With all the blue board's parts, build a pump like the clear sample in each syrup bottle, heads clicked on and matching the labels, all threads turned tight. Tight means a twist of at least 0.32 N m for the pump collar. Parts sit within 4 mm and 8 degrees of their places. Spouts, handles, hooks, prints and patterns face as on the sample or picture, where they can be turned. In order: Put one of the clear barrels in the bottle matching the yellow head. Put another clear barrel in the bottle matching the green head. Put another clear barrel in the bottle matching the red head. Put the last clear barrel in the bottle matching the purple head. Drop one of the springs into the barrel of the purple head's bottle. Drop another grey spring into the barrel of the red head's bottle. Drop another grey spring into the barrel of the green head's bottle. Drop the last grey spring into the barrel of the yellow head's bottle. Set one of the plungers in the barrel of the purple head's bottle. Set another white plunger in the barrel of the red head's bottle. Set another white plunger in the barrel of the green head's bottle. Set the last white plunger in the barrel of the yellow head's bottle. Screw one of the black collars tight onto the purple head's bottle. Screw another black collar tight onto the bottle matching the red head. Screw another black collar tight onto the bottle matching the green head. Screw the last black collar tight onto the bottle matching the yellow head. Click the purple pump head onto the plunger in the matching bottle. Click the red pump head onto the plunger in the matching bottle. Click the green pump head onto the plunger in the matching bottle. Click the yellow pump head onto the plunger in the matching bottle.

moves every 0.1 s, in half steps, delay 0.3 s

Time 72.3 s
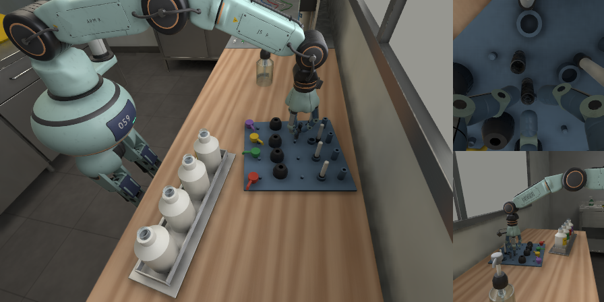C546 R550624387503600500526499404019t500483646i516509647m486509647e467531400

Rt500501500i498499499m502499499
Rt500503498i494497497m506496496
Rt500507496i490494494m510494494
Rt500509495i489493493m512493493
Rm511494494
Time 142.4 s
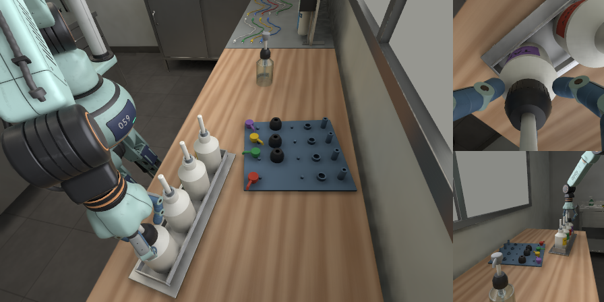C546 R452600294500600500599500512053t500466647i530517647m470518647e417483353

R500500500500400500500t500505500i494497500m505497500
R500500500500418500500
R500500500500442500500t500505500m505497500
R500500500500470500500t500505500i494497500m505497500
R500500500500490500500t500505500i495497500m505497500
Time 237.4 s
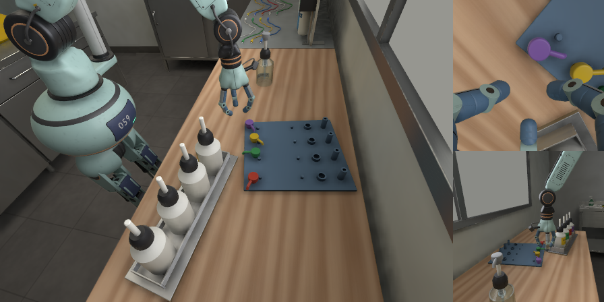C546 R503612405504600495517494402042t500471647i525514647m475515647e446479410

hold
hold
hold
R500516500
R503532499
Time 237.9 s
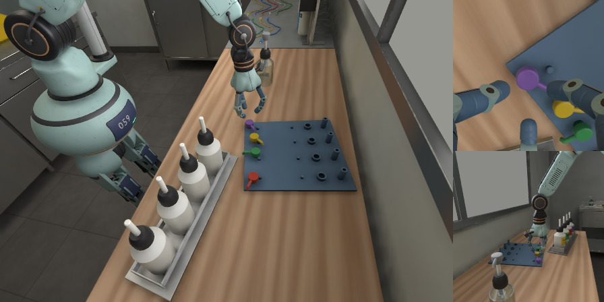C546 R511616407505600494535493407042t500471647i525514647m475515647e451487411

R503546499501500498500
R503550499t500505500i496498500m505497500
R501544498
R501530498t500506500i496497500
R500516500t500505500i496497500m505497500
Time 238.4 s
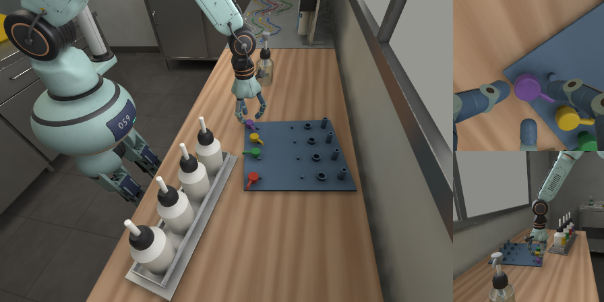C546 R511623407506600495535493407042t500471647i525514647m475515647e454491411

Rt500505500i496497500m505497500
Rt500505500i495498500m505497500
Rt500501499i499500499m502499499
Rt500512494i484491491m516491491
Rt500523487i471483480m529483479
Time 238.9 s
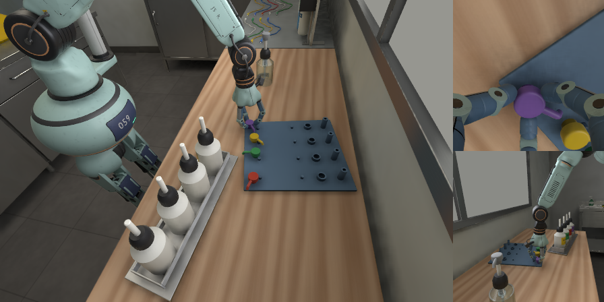C546 R511629407506600495535493407027t500479647i519511647m482511647e457495411

Rt500530481i464479471m536479470
hold
R500496500t500527484i467481475m533482475
R499480497500502500500t500521489i473484482m527485482
R496462492500508500500t500516493i479488488m521488488
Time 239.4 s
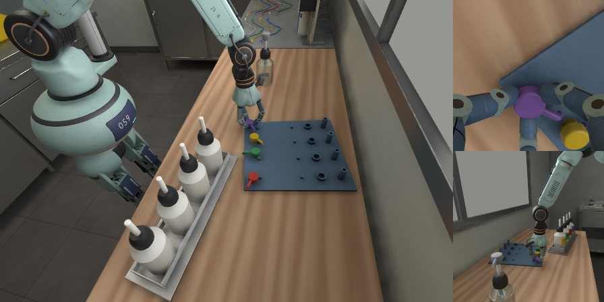C546 R511629407506600495535493407023t500481645i518510646m484509646e457495411

R489442482502520501500t500513495i483490491m517490491
R483432471502530501500t500511496i485491493m515492493
R481426462502536501500t500510496i487493494m513493494
R480428459502538501500t500509496i489493495m512494495
R477430456502538501500t500508496i489494495m511495495
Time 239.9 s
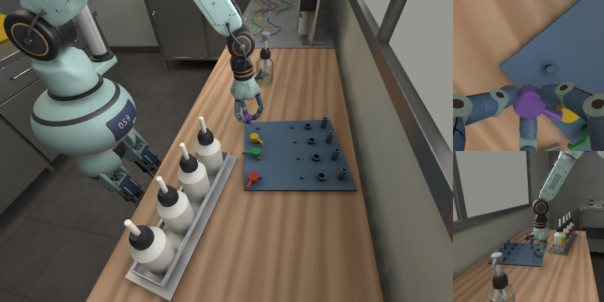C546 R510619404506600495525494403024t500481646i518510646m483509646e453490410

R476432454502538501500i490494495m510495495
R475434451502538501500t500507497i491494496
R473436448502538501500i491495496m509496496
R472440446502538501500
R470446445501538503500t500506497i491495496
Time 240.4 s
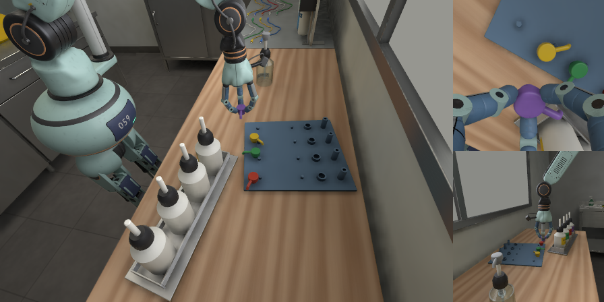C546 R504600392504600495490496401025t500480646i518510646m483510646e442476404

R470448441501538503500m508496496
R468452438502538501500i492495496
R465454435502538501500t500506498
R466460433499538502500
R465466431499538502500m508496497
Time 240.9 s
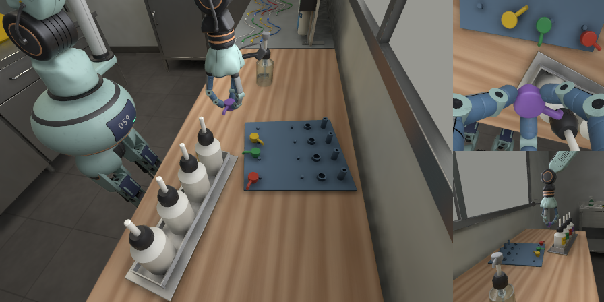C546 R495584377502600496455498411025t500480646i519510646m483510646e431467399

R465470431499538502500
R462474427499538502500
R462478427500538500500
R460482425500538500500
R462486426499538502500
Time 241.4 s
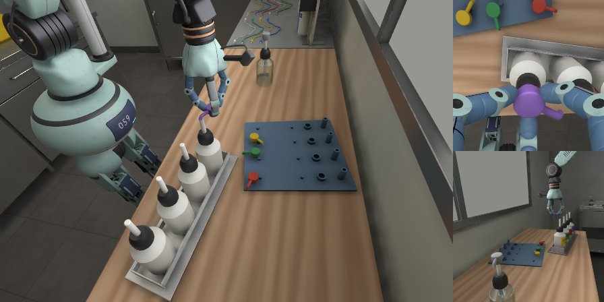C546 R484574356500600497424498435025t500480646i519510646m483510646e421462392

R460490425499538502500
R460494425499538502500
R460498425499538502500
R460500425499538502500
R460504425499538502500
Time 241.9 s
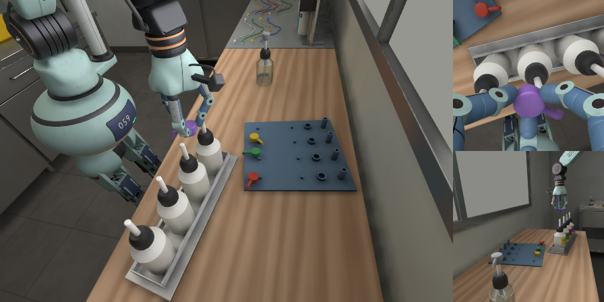C546 R474570337499600498407498463025t500480646i519510646m483510646e417462386

R461506423499538502500
R460508425497538501500
R460510425497538501500
R460512425497538501500
R462514426499536502500
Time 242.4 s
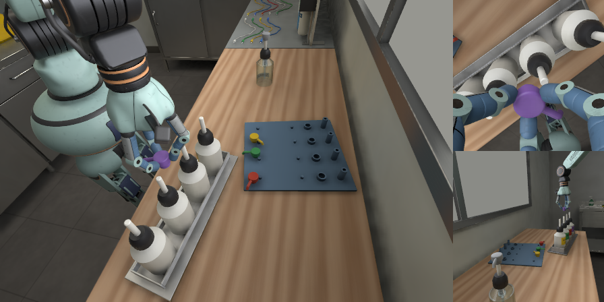C546 R464571317497600499400497499025t500480646i519510646m483510646e415465376

R468512438499530502500
R475510455497524501500
R486506478497512501500
R496502494
hold
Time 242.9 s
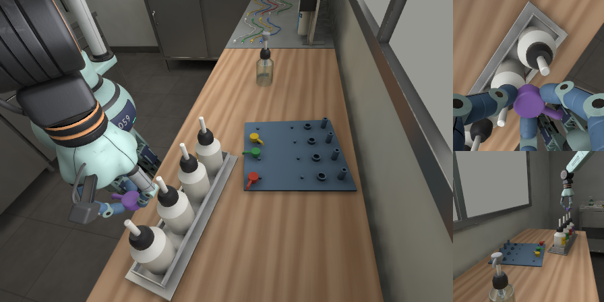C546 R454574298496600500405496530025t500480646i519510646m483510646e414471364

hold
hold
R493504489497504501500t500509496i488494494m511494494
R488510481497506501500t500519491i476488486m522487486
R490516486t500528483i466481474m533481474
R496518494t500530482i464480472m535480472
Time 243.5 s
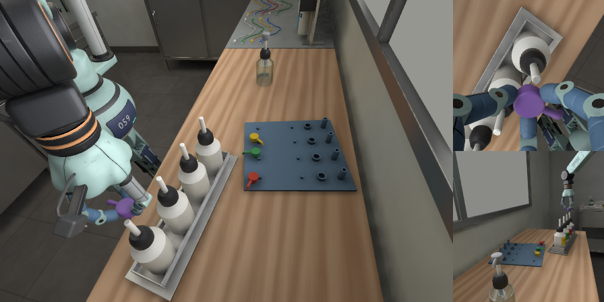C546 R452575297495600499406496534025t500480646i519510646m483510646e414472363

R498520499
R497520501i465479472
R499520502t500528483
R499522502
R499526502
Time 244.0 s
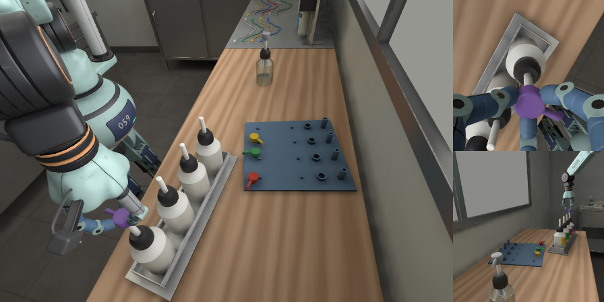C546 R451579294494600498407496536022t500482645i518510646m484509646e414474360

R499526502
R499526502
hold
hold
R499516502
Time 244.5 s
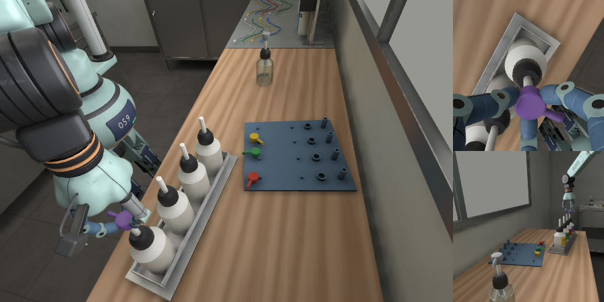C546 R450581294495600497407496536022t500482645i518510645m484510645e414475360

R499508502
R500502500
R500494500
R502488501
R502482501
hold
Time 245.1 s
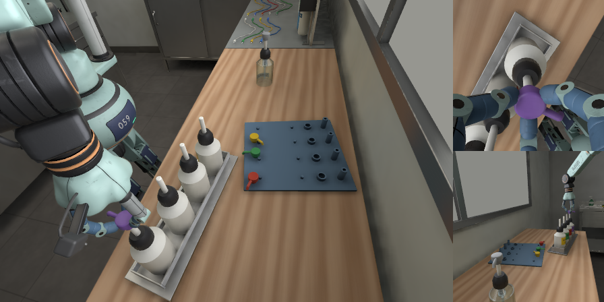C546 R450581294494600498407495536022t500482645i518510645m484509645e414475360

hold
hold
R500502500
R497508501
R497514501
R500516500t500522488i472484481m528484481
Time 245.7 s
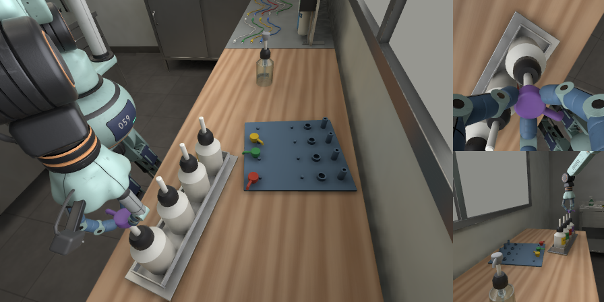C546 R450579294495600498407496536022t500482645i518510645m484509645e414474360

Rt500508496i489494495m510494495
Rt500499500i501500500m499500500
R500504500t500497500i502501500m498501500
R500500500t500495500i504502500m496502500
R501484503t500493500i505503500m494503500
R506468506500496500500t500492501i506504501m493504501
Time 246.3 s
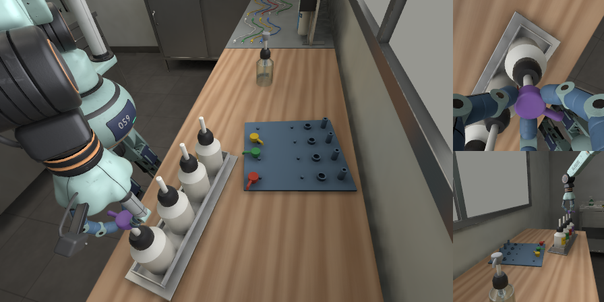C546 R450581294495600498407496536025t500481646i519511646m483510646e414475360

R523464520503486499500t500495501i503502501m495503501
R539472535503476499500
R554486546503470499500
R563498556503464499500
R565514558503464499500
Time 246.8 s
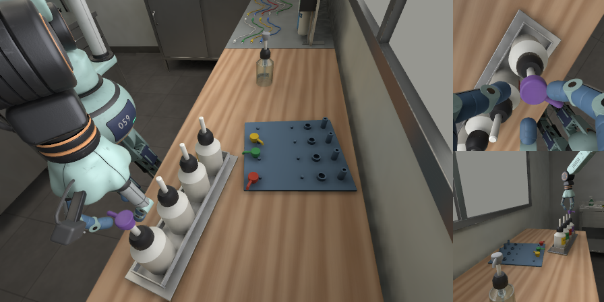C546 R452575296495600498405496531041t500472646i525515647m476514646e414473362

R565528558501464498500
R561536555501462498500
R560540553503462497500
R560544553503464497500
R557548549501464498500
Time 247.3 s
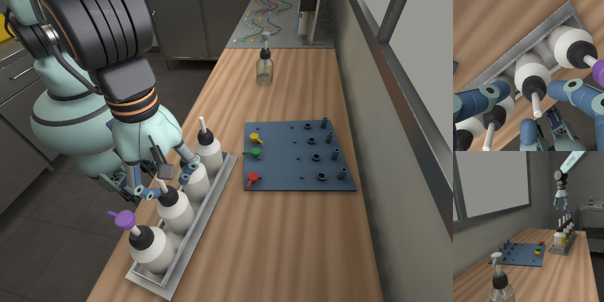C546 R469577311496600498400496500042t500471647i525515647m475514647e420472369

R555550549501464498500
R553552548501464496500
R553554548501462496500
R554554546501464498500
R552556545501464498500
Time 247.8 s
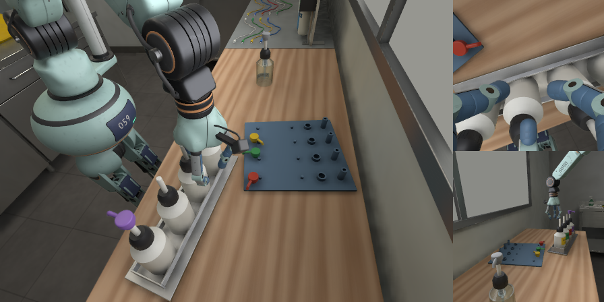C546 R485589325498600498406498465042t500471647i525515647m475514647e431478372

R550558545501464496500
R550560545501462496500
R547558542499464497500
R539548535499472497500
R528534524501480498500
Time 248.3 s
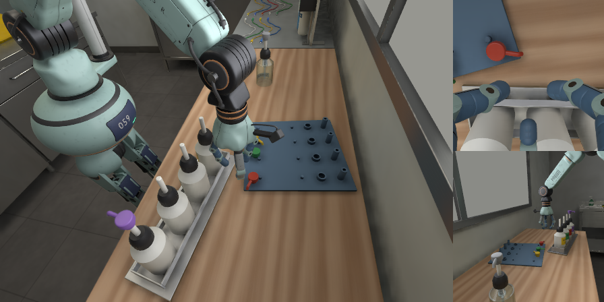C546 R501606339501600499426500432042t500471647i525515647m475514647e444490375

R515516512501488498500
R503506503
hold
hold
R500514500
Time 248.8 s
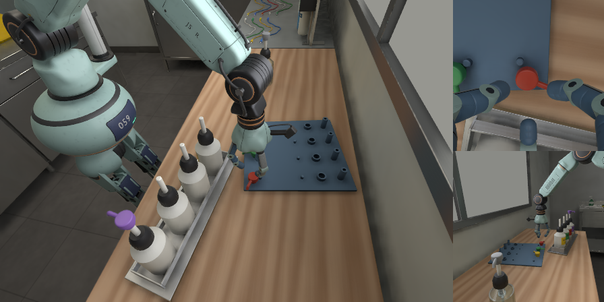C546 R509615346502600499442500419042t500471647i525515647m475514647e449497377

R502532501
R502546501
R499550502t500505500i495497500m504498500
R500544500501500498500
R500532500t500505500i495497500m504498500
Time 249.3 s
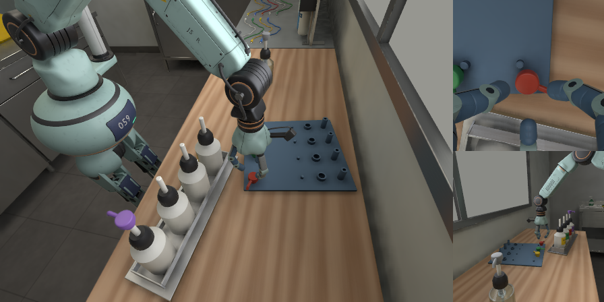C546 R509619346502600499442501419042t500471647i525515647m475514647e450499377

R500518500t500505500i495497500m504497500
Rt500505500i495497500m504497500
Rt500505500i495497500m504497500
Rt500500499i499499500m502499500
Rt500511495i485491492m515492493
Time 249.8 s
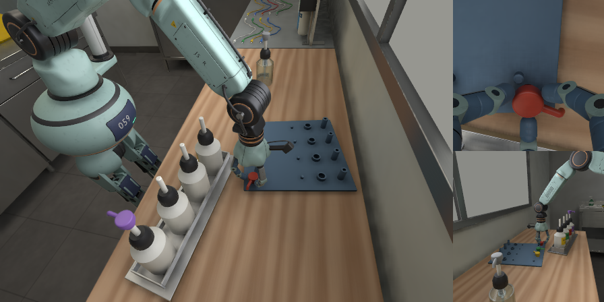C546 R509629346503600499442501419029t500478647i519511647m480512647e452505375

Rt500523487i472483480m528484481
Rt500531481i463479468m537479470
Ri464480470m536480471
R500496500t500527484i467481474m533481474
R498480499500504500500t500521489i474484482m527485482
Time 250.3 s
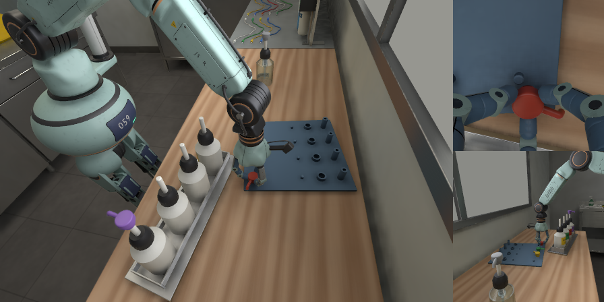C546 R509629346503600499442501419024t500480646i517509647m482510646e452505375

R494460498500510500500t500516493i479488487m521488487
R487442494500522500500t500513494i483490490m518490490
R481434489501532503500t500511496i485492492m515491492
R475432485501538503500t500510496i487493493m513493493
R474432485499540502500t500509496i489494494m512494494
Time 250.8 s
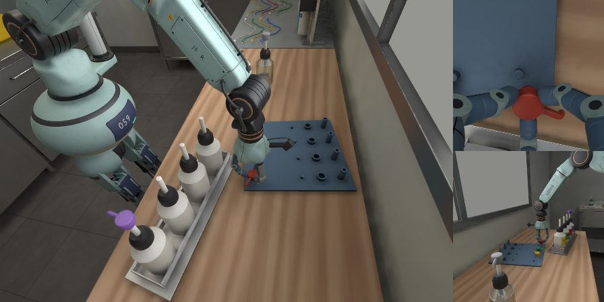C546 R509624346503600499439501421023t500481645i516509646m482510646e451502376

R468434483499538502500t500508497i490494495m511495495
R466438482501538503500i491494496m510495495
R463440479501538503500t500507498i491495496
R461444478499538502500m509495496
R459444477499538502500t500507497
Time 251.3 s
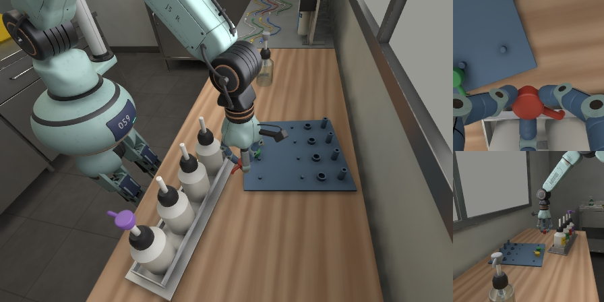C546 R501604341502600499414501449024t500480646i517510646m482510646e441485377

R453448475499538502500
R452452473499538502500i492496496m508495496
R449454470499538502500t500506497
R447458471499538502500
R445462470499538502500
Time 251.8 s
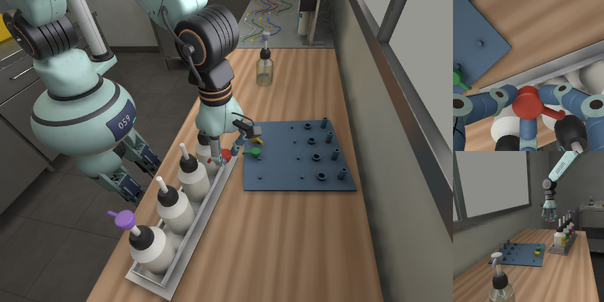C546 R491591336500600499402500479025t500480646i517510646m481510646e433477377

R443468470499538502500t500505498i494496497m507496497
R442470467499538502500t500504499i495497498m506497498
R440474466499538502500
R440478466499538502500
R448484472499532502500
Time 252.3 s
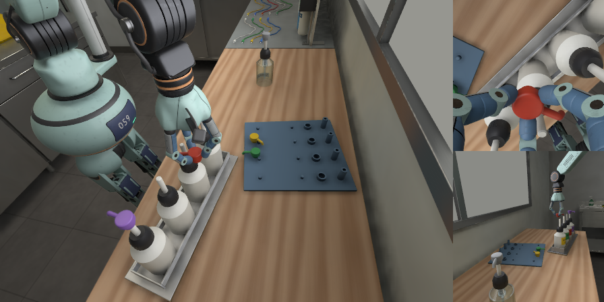C546 R476580328499600498401499516025t500480646i517510646m481510646e422469377

R461492478499524502500
R477496488497514501500
hold
hold
hold
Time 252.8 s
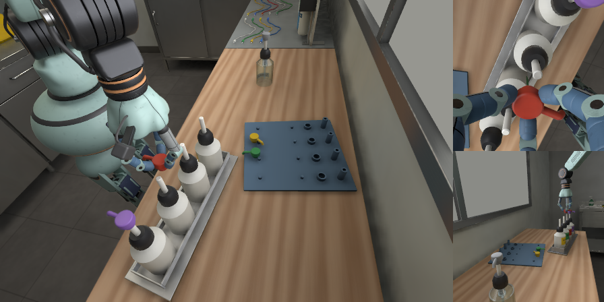C546 R461574320498600499411499546026t500479647i517510646m481511646e414465376

hold
R498506489498498495500t500507497i492496497m509495496
R495510477497496490500t500514494i484491492m517490491
R494514481497498490500t500521489i475486484m526485484
R496518492t500522488i474485482m527484482
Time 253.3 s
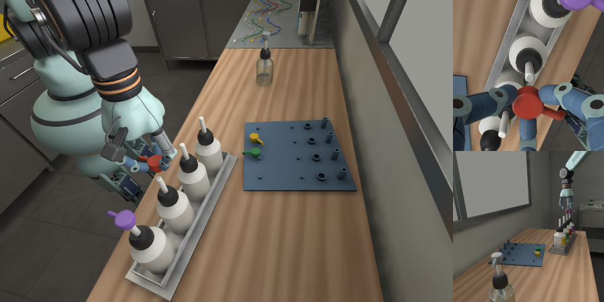C546 R460574319498600498412499547026t500479647i517510646m481511646e413464376

R500520500i474485483
R501520503
R499520502
R499522502t500523487i471483480m530482479
R499526502t500526485i468481476m533481475
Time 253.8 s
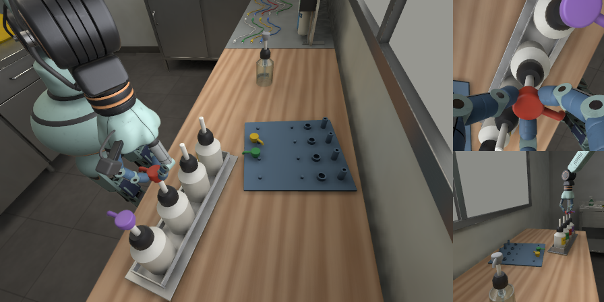C546 R459578316503600496411505546023t500481646i516510646m482510646e413465374

R499526502t500528482i465480472m536479471
R499526502i465479471m535480472
Rm535480473
Ri465480472
hold
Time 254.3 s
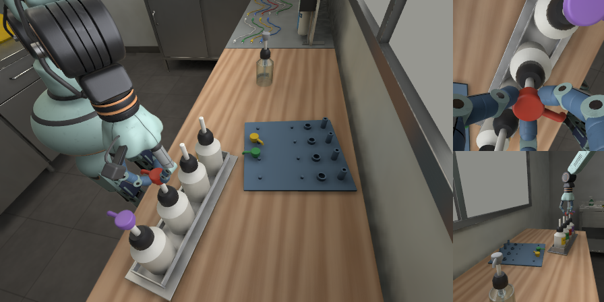C546 R459581316504600495411505546022t500482645i516509645m482510645e414466373

R500522500
R500516500
R502508501
R502502501
R500494500
R501488498
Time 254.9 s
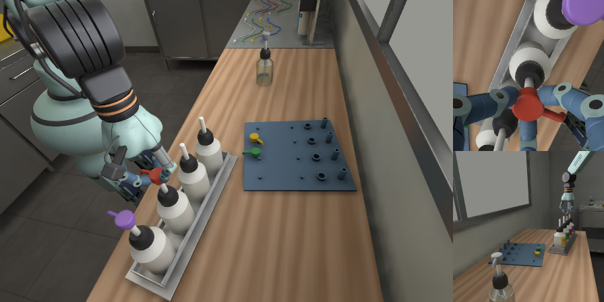C546 R459581316503600495411505546022t500481645i516509645m482510645e414466373

R501484498
hold
R500494500
hold
hold
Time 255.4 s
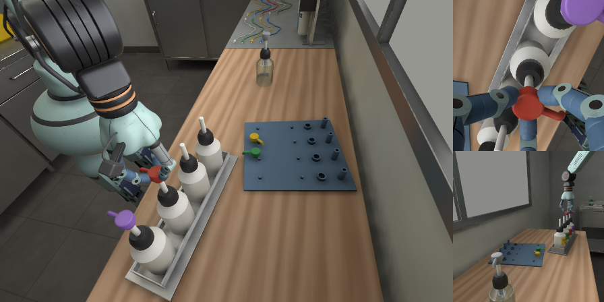C546 R459579316503600496411505546022t500481645i516509645m482510645e413465374

R500502500
R500508500
R500514500
R500516500t500522488i472484480m528484481
Rt500508497i490494495m511494495
R499504502t500499500i501500500m499500500
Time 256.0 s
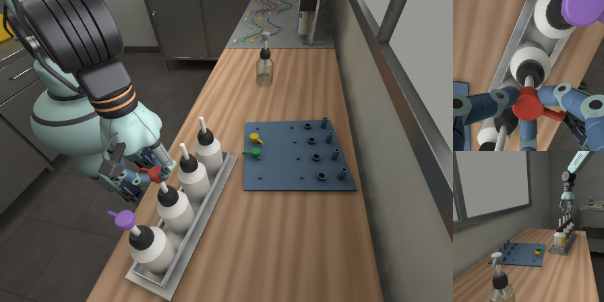C546 R459580316503600496411505546022t500481645i516509645m482510645e414465373

Rt500497500i502501500m498501500
R500500500t500495500i504502500m496502500
R502486501t500493500i507504500m495503500
R506470506500498500500t500493501i508505501m494504501
R520464522502494501500i505503501m497502501
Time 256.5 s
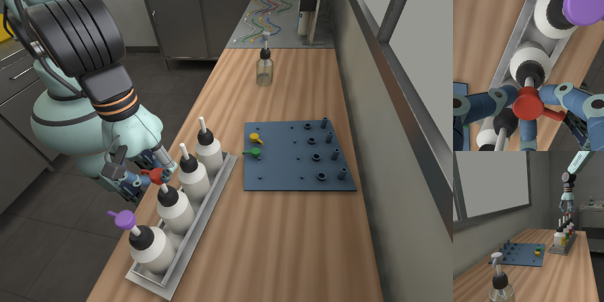C546 R459581316503600496411505546028t500479645i518510646m480511646e414466373

R538466538502492501500
R555480555501488503500
R566496565501486503500
R569518570502486501500
R568534568502486501500
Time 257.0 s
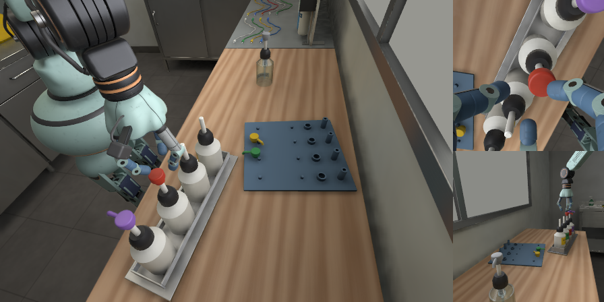C546 R464574321503600496410504543042t500471646i525515647m475514647e413463377

R564546565502486501500
R561554561502486501500
R559562561502486501500
R560564559502486501500
R557564556503486499500
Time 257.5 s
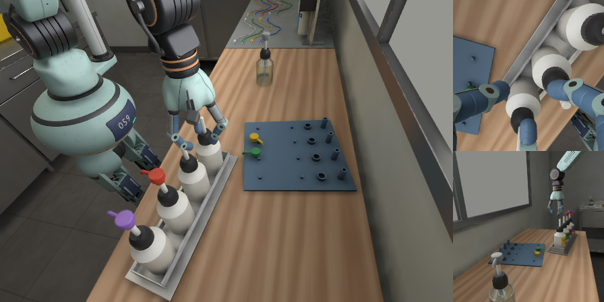C546 R482579339501600498405502531042t500471646i525515647m475514647e423467382

R554566557503486499500
R553568556500486500500
R555568555500486500500
R555568555503486499500
R552564552503486499500
